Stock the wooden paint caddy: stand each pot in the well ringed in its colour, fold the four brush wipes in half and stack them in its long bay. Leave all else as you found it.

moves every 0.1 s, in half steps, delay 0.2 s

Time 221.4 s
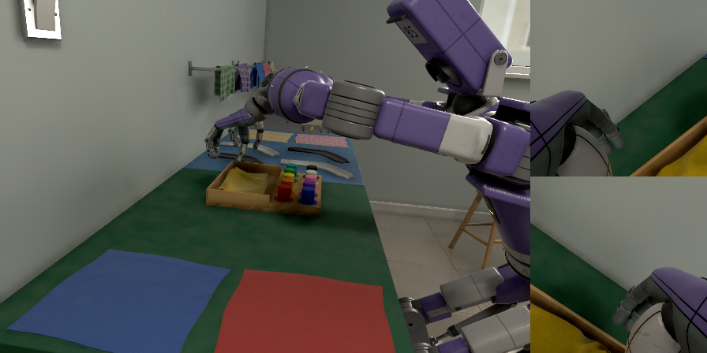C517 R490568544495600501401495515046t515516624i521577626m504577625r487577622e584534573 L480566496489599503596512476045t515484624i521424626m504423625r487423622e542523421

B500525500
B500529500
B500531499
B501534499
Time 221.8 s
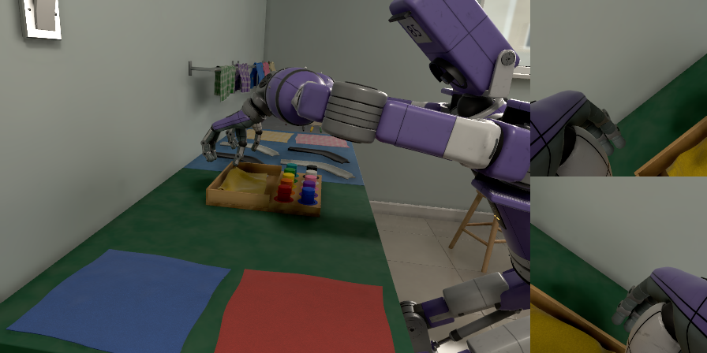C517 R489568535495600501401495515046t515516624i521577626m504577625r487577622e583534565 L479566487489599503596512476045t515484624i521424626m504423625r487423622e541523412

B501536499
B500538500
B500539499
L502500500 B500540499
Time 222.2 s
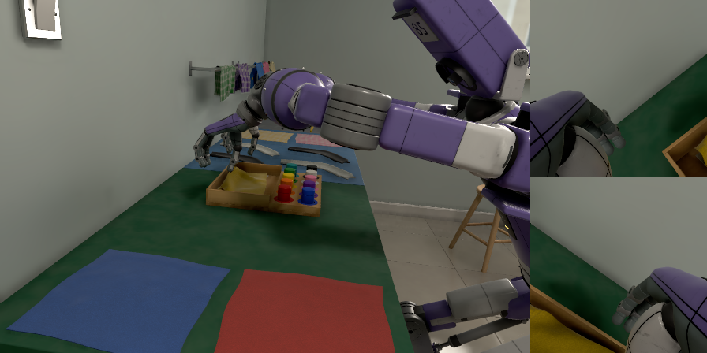C517 R487568524495600501401495515046t515516624i521577626m504577625r487577622e581534551 L477566475489599503596512476045t515484624i521424626m504423625r487423622e538523399

B500540499
B500540500
B500539500
B500537499
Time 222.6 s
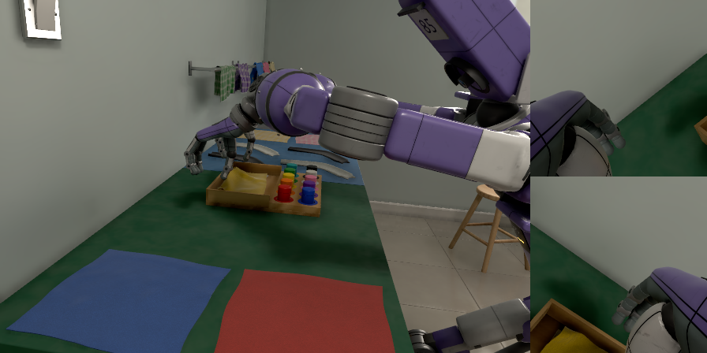C517 R485568506495600501401495515046t515516624i521577626m504577625r487577622e579534535 L474566458489599503596512476045t515484624i521424626m504423625r487423622e536523383

B500536499
R500500500 B500534499
B500532500
B500528500
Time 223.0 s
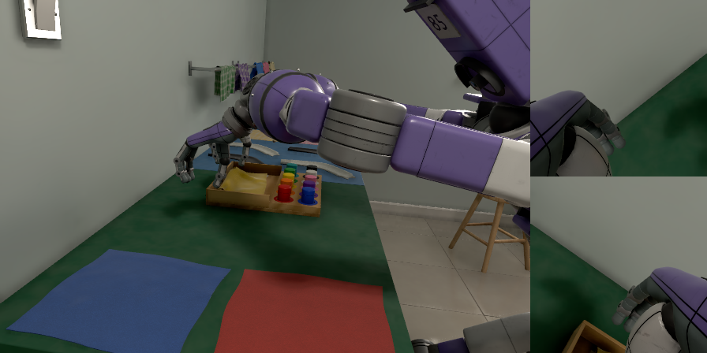C517 R482568491495600501401495516046t515516624i521577626m504577625r487577622e576534520 L472566443489599503596512476045t515484624i521424626m504423625r487423622e533523368

B500524500
B500520499
B500516499
B500512500
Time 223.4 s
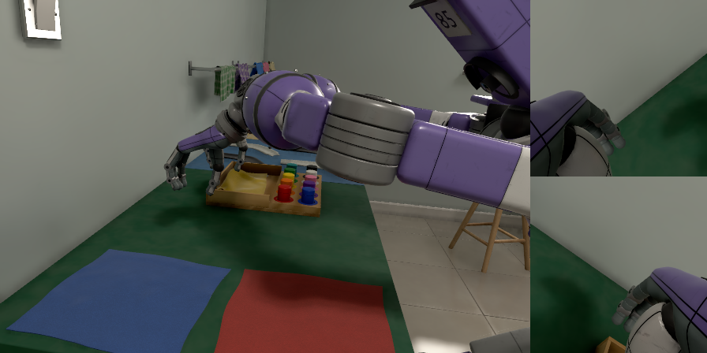C517 R481568480495600501401495516046t515516624i521577626m504577625r487577622e575534508 L470566432489599503596512476045t515484624i521424626m504423625r487423622e531523356

B500508500
hold
hold
hold
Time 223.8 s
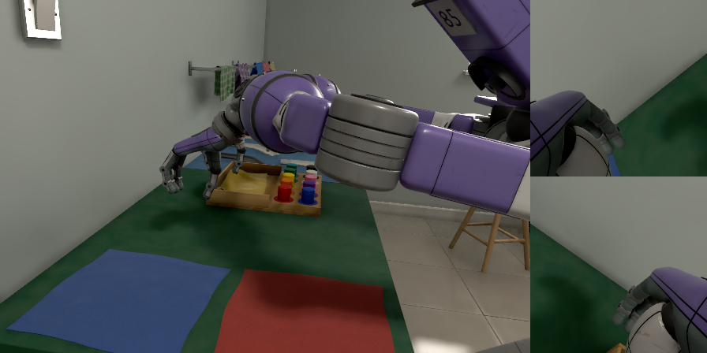C517 R480568475495600501401495516046t515516624i521577626m504577625r487577622e574534503 L470566428489599503596512475045t515484624i521424626m504423625r487423622e530523351

R505502509501500506500t500498500i500503499m500503500r500503500
R512504516503500512500t500492500i500508499m500508500r500509500
R519506526502500518500t500487500i500513500m500513500r500514500
R521506529504498521500t500483500i500516500m500516500r500516500
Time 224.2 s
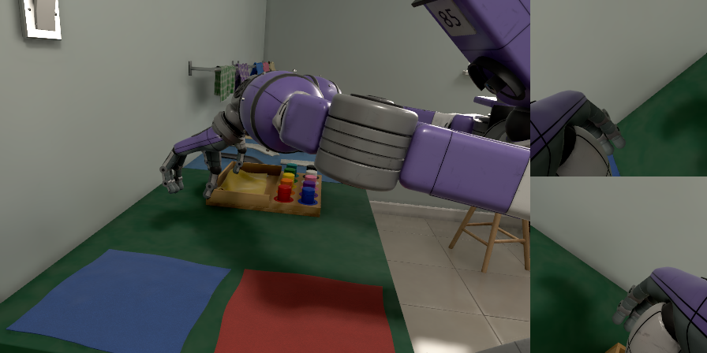C517 R481568477493600502402492516048t515515624i521578625m504579625r487579622e575535504 L470566428489599503596512475045t515484624i521424626m504423625r487423622e530523351

R522508533503498525500t500485500i500514500m500514500r500513500
R524510535503498527500i500509500r500508500
R524512535503500527500
R521514531503500525500
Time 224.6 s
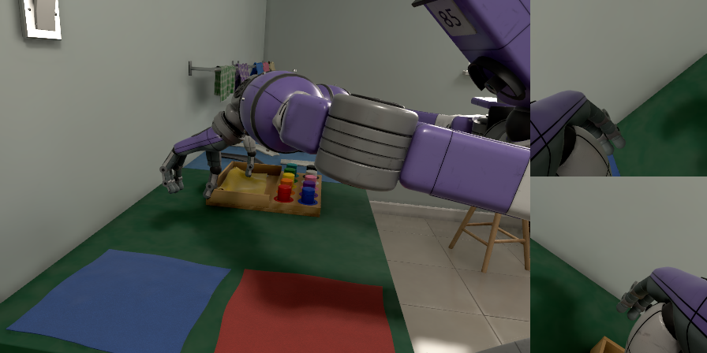C517 R484569483477597504404477515086t515496624i521597625m503597625r487597622e584538510 L470566428489599503596512475045t515484624i521424626m504423625r487423622e530523351

R515522524504500519500
R512528517503500510500
R507532511
R503532508
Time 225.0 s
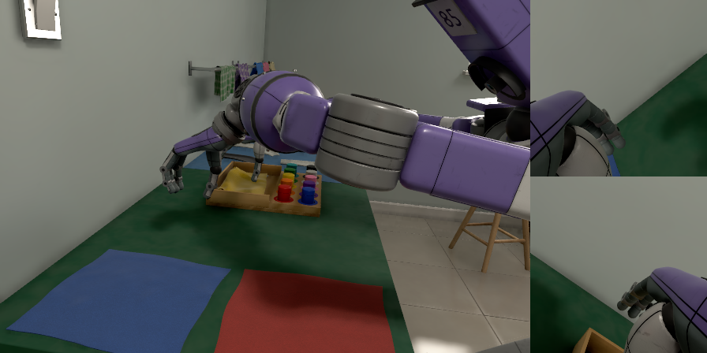C517 R488573489462592506409462514090t515494624i521599625m503599625r487599622e596542515 L470566428489599503596512475045t515484624i521424626m504423625r487423622e530523351

R499530506
R500526504
R500522502
R500518502
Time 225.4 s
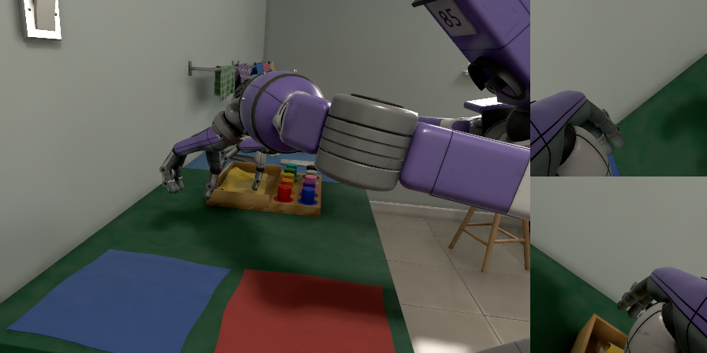C517 R488579490462592506409461514090t515494624i521599625m503599625r487599622e598544516 L470566428489599503596512475045t515484624i521424626m504423625r487423622e530523351

hold
hold
R500500500
hold
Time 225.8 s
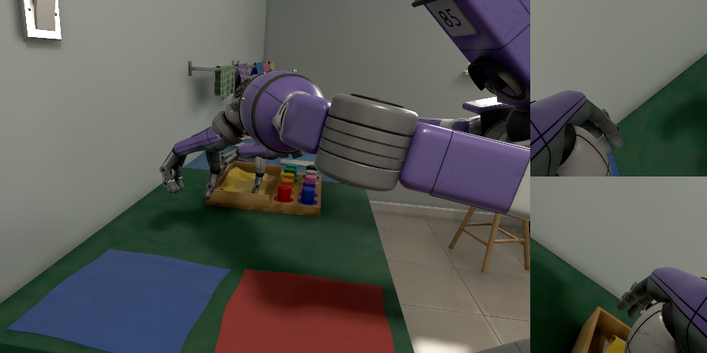C517 R488582491462592506409461514090t515494624i521599625m503599625r487599622e598545516 L470566428489599503596512475045t515484624i521424626m504423625r487423622e530523351

hold
R496502502
R490506503
R483510504
R481512506e488496497
R485512506e490496497
R487512505
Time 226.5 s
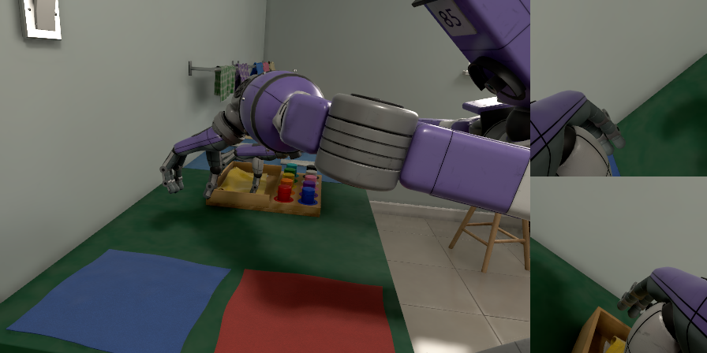C517 R486583491462592506409461514090t515494624i521599625m503599625r487599622e596546515 L470566428489599503596512475045t515484624i521424626m504423625r487423622e530523351

R494514501
R496514500
R500510500
R500508500
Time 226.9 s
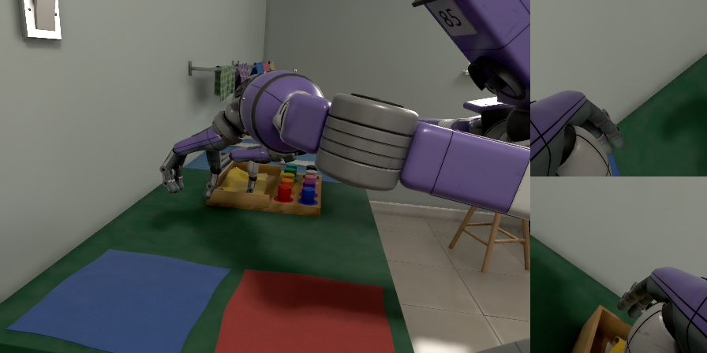C517 R484585492462592506409461514090t515494624i521599625m503599625r487599622e594546514 L470566428489599503596512475045t515484624i521424626m504423625r487423622e530523351

hold
hold
hold
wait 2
R502502500t499500500
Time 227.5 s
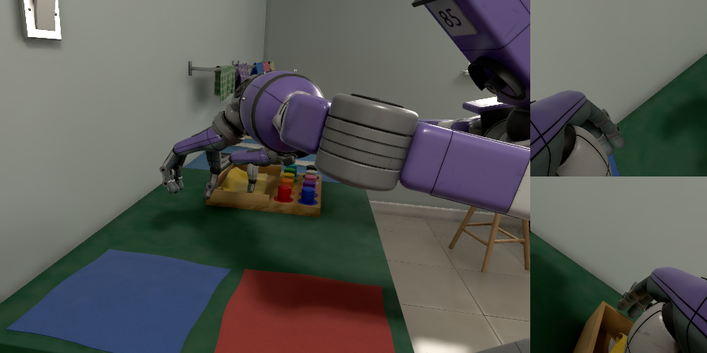C517 R484587492462592506409461514090t515494624i521599625m503599625r487599622e594546514 L470566428489599503596512475045t515484624i521424626m504423625r487423622e530523351

R504502498
R508502499
R508502499
R508502499
R508502499t500498500
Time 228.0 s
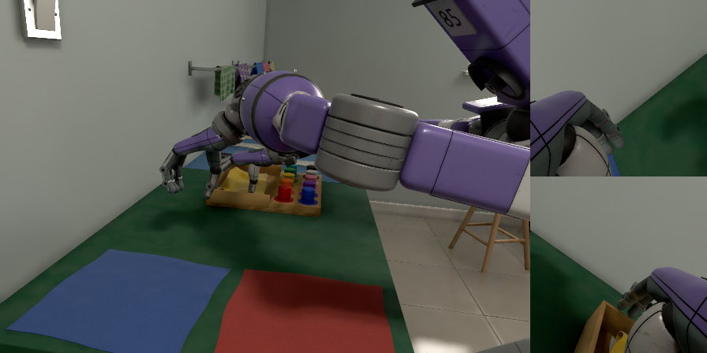C517 R485587492462592506409461514089t515496625i521599625m503599625r487599622e595546514 L470566428489599503596512475045t515484624i521424626m504423625r487423622e530523351

R510502497
R510502499
R508502499t501497499
R508502499
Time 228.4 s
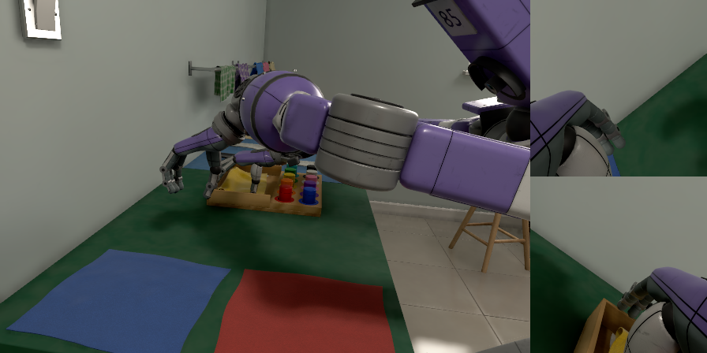C517 R487587491462592506409461514088t514496625i521599625m503599625r487599622e596546515 L470566428489599503596512475045t515484624i521424626m504423625r487423622e530523351

hold
Rt500496499
hold
hold
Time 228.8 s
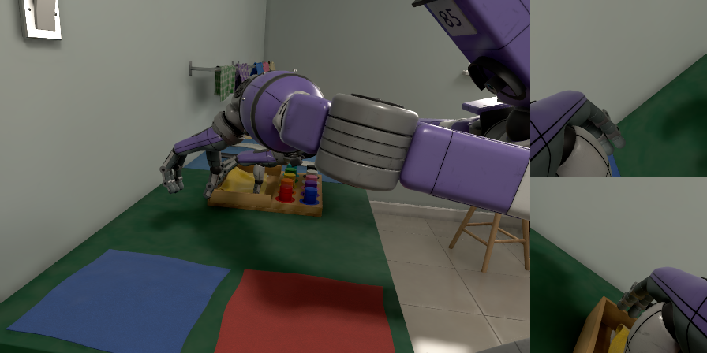C517 R488587491462592506409461514089t515495625i521599625m503599625r487599622e598546515 L470566428489599503596512475045t515484624i521424626m504423625r487423622e530523351

Rt500496499
hold
hold
hold
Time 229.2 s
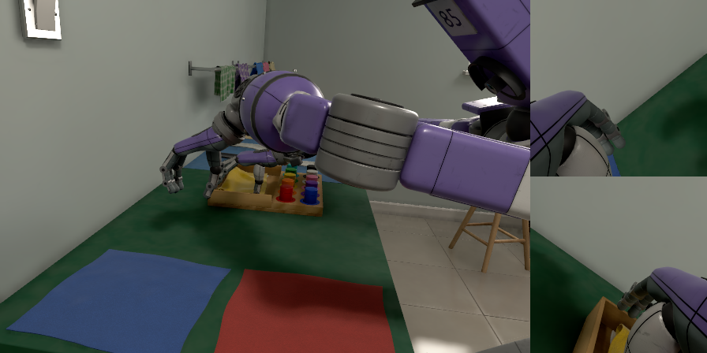C517 R488587491462592506409462514090t515494624i521599625m503599625r487599622e598546515 L470566428489599503596512475045t515484624i521424626m504423625r487423622e530523351

Rt501498500
hold
hold
hold
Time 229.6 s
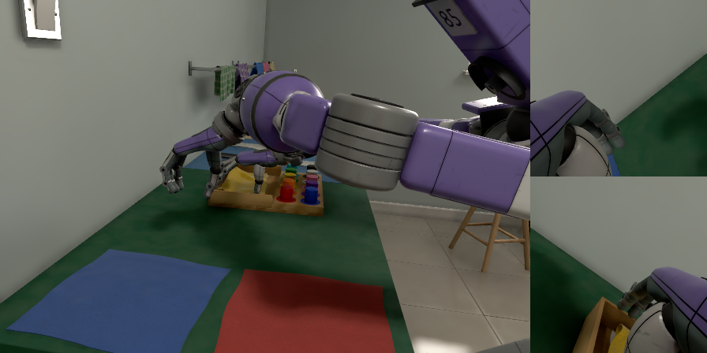C517 R488587491462592506409462514091t515493624i521599625m503599625r487599622e598546515 L470566428489599503596512475045t515484624i521424626m504423625r487423622e530523351

Rt500499500
R498500500
R498494500t500500499
R498486500
R498476500t500501500
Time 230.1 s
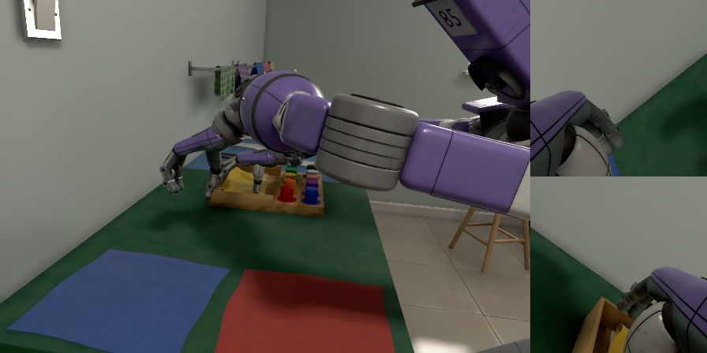C517 R488587491462592506409462514092t515493624i521599625m503599625r487599622e598546515 L470566428489599503596512475045t515484624i521424626m504423625r487423622e530523351

R496474504
R484480512
R474488519t500501500
R467496522
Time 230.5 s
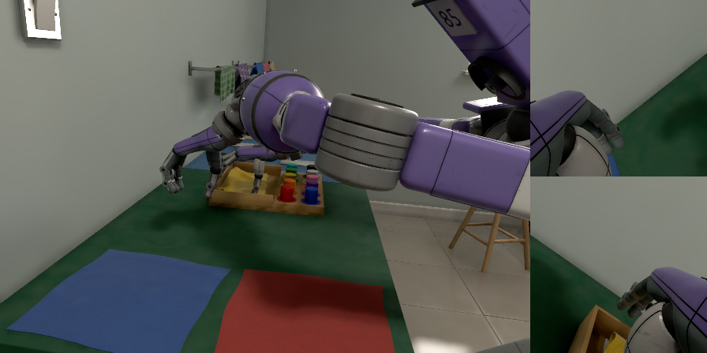C517 R487583492462592506409461514091t515493624i521599625m503599625r487599622e597545515 L470566428489599503596512475045t515484624i521424626m504423625r487423622e530523351

R467498526
R467500526
R467500524
R472502519
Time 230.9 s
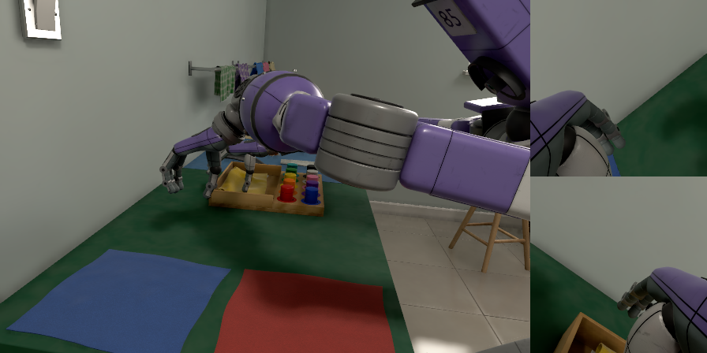C517 R481582497462592506409462514090t515494624i521599625m503599625r487599622e594545514 L470566428489599503596512475045t515484624i521424626m504423625r487423622e530523351

R476504517
R481510512
R483514508
R488516503
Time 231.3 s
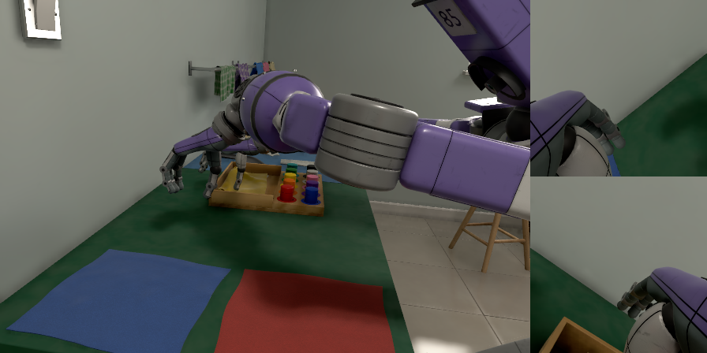C517 R475582501462592506409461514090t515494624i521599625m503599625r487599622e589545512 L470566428489599503596512475045t515484624i521424626m504423625r487423622e530523351

R492512501e494496497
Re498494500
hold
hold
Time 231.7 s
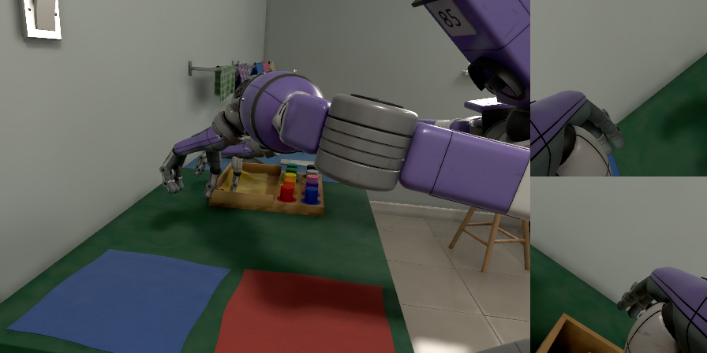C517 R473585501462592506409461514090t515494624i521599625m503599625r487599622e587546511 L470566428489599503596512475045t515484624i521424626m504423625r487423622e530523351

hold
R496500502
R494500501
R490500501
R490500501
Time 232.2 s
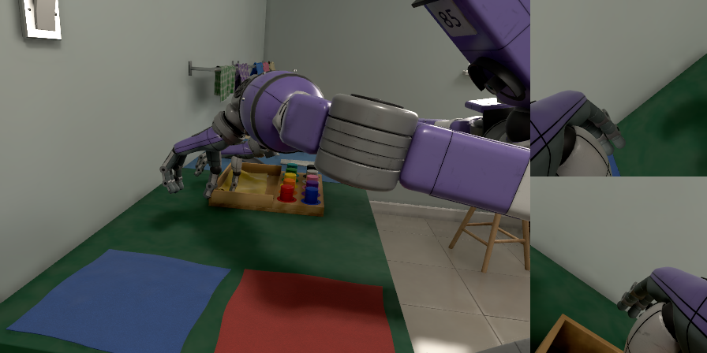C517 R472585501462592506409461514090t515494624i521599625m503599625r487599622e587545511 L470566428489599503596512475045t515484624i521424626m504423625r487423622e530523351

R490498503
R490498503
R490498503
R490498501
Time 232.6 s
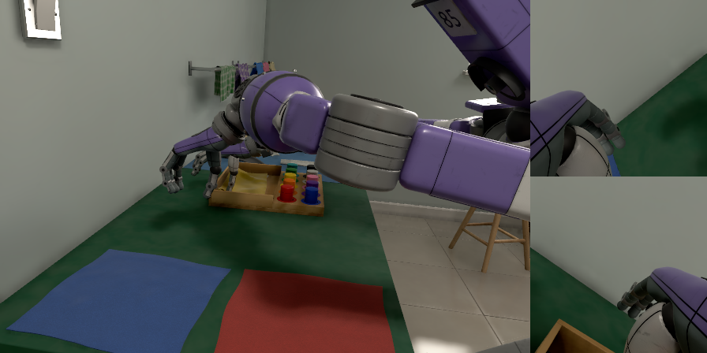C517 R470585502462592506409461514090t515494624i521599625m503599625r487599622e585546510 L470566428489599503596512475045t515484624i521424626m504423625r487423622e530523351

R490498501
R490498501
R490498501
R490498501
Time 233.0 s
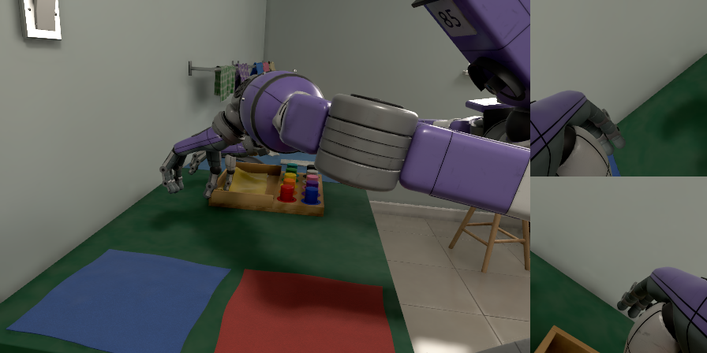C517 R468584502462592506409461514090t515494624i521599625m503599625r487599622e583545509 L470566428489599503596512475045t515484624i521424626m504423625r487423622e530523351

R492498501
R494498501
R496500502
hold
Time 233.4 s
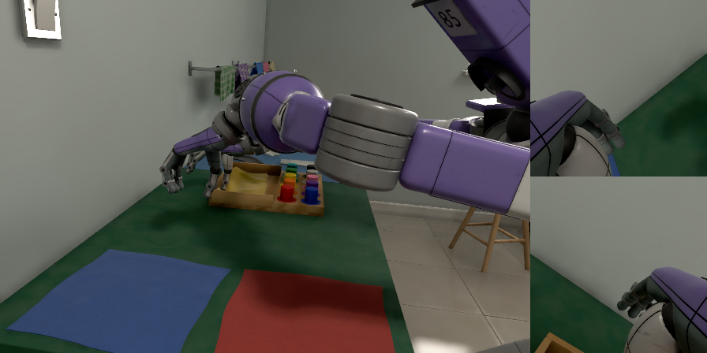C517 R466584502462592506409461514090t515494624i521599625m503599625r487599622e581545508 L470566428489599503596512475045t515484624i521424626m504423625r487423622e530523351

hold
hold
R502492500
R506482499
R510474497
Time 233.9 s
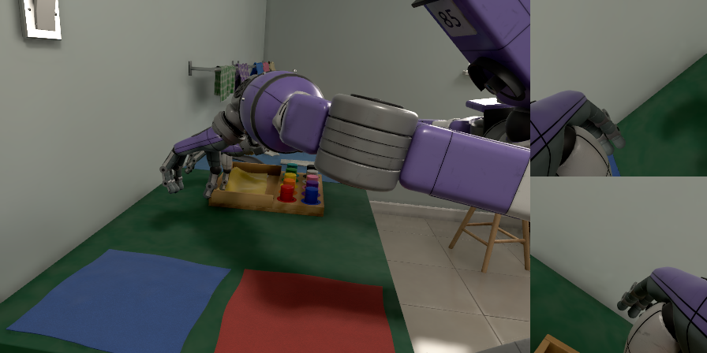C517 R466584502462592506409461514090t515494624i521599625m503599625r487599622e581545507 L470566428489599503596512475045t515484624i521424626m504423625r487423622e530523351

R516472498
R525472497
R531474495
R531478495
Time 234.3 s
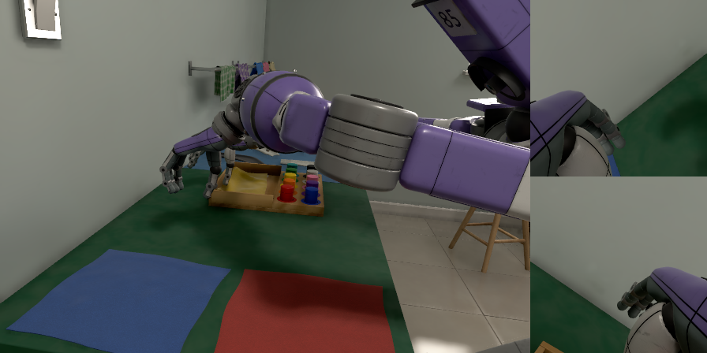C517 R468579502462592506409461514090t515494624i521599625m503599625r487599622e583544509 L470566428489599503596512475045t515484624i521424626m504423625r487423622e530523351

R527480495
R523484497
R519486496
R512492499
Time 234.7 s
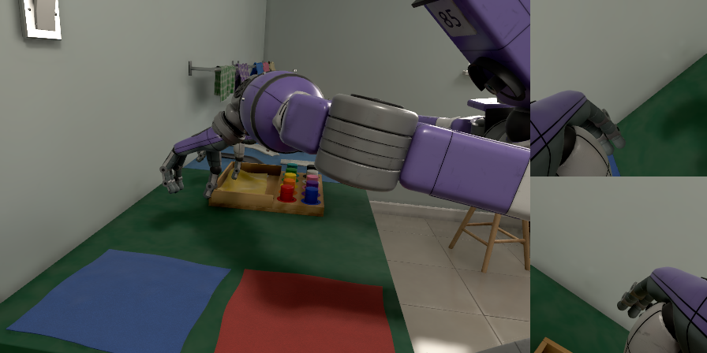C517 R474574501462592506409461514090t515494624i521599625m503599625r487599622e588542512 L470566428489599503596512475045t515484624i521424626m504423625r487423622e530523351

hold
hold
hold
R504502498498498496500t500506500i500494500m501494500r500495500
R508504499499498492500t500512500i500489500m501488500r500489500
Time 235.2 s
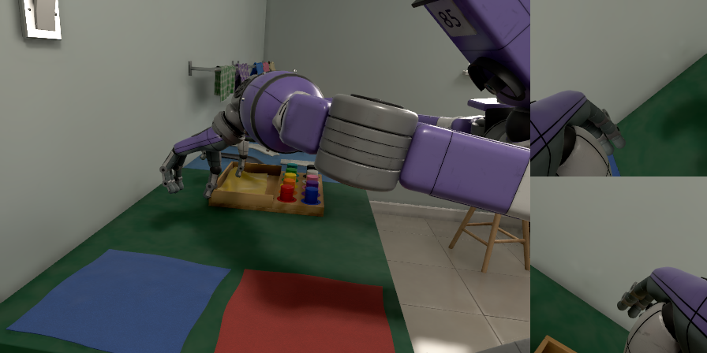C517 R476573501462592506409461514090t515494624i521599625m503599625r487599622e590542513 L470566428489599503596512475045t515484624i521424626m504423625r487423622e530523351

R512504499497498490500t500512500i500489500m500487500r500489500
R514506500498500486500t500512500i500489500m500488500r500489500
R516508500498500484500t500512500i500488500m500488500r500488500e500484500
R516508498498498482500t500512500i500488500m500488500r500488500
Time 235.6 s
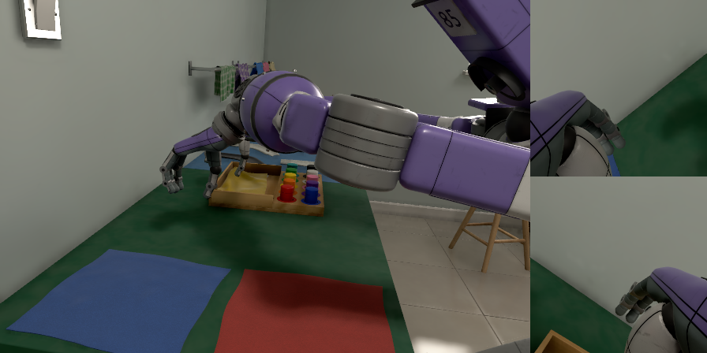C517 R478574501466594505407466513069t515505624i521589625m504588625r487590622e590541513 L470566428489599503596512475045t515484624i521424626m504423625r487423622e530523351

R518508498498498482500t500510500i500488500m500489500r500488500
R519510496498498482500t500509500i500495500m500495500r500495500
R518508498498498484500t500502500i500495500m500496500r500495500
R518508498498498484500t500503500
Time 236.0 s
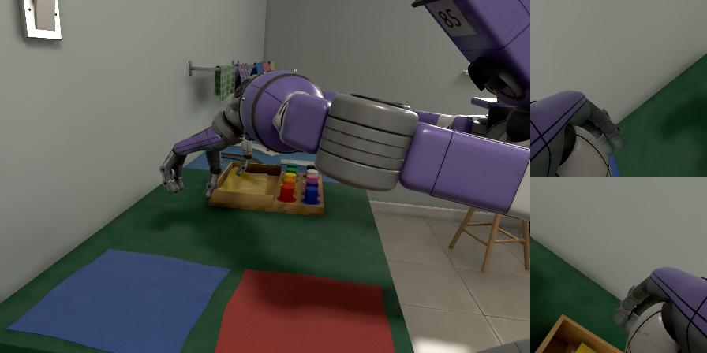C517 R482575500478597503403477513040t515519624i521574626m504573625r487575622e590538513 L470566428489599503596512475045t515484624i521424626m504423625r487423622e530523351

R518508498498498484500t500502499i500497499m500499500
R516510498498498482500t500511498i500493499m500497500
R514514500498500484500t500501500i500499500m499500500
R512518499497500488500t500506499i500497499m500498499
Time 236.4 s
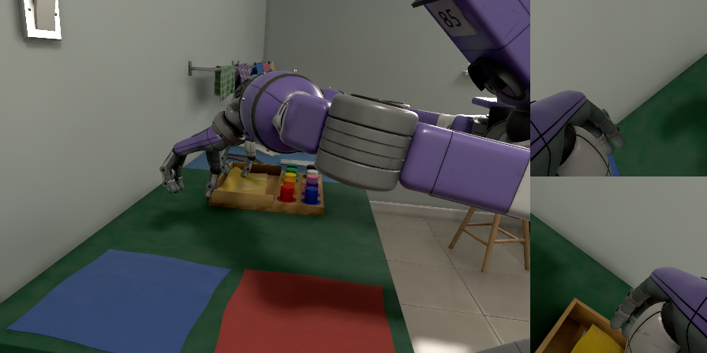C517 R486577500488599502401487512032t515523624i521570626m504569625r487570622e589538512 L470566428489599503596512475045t515484624i521424626m504423625r487423622e530523351

R508524499t500496501i500503500m500501500
R504528498
R502532500i500503501
R502530500
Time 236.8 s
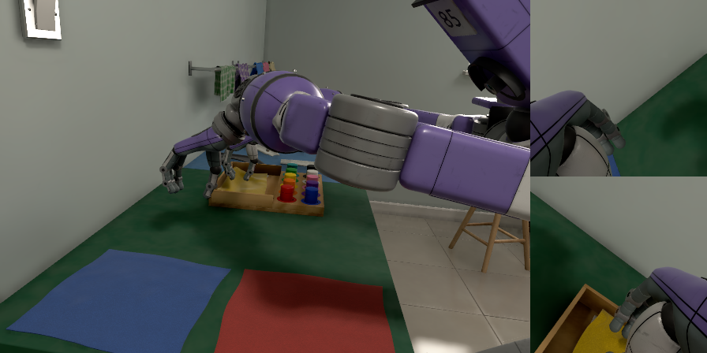C517 R489581499498600500401498511023t515529623i521566624m504568625r487570622e588538512 L470566428489599503596512475045t515484624i521424626m504423625r487423622e530523351

R502528500
R502522500
R500520500
R500518500
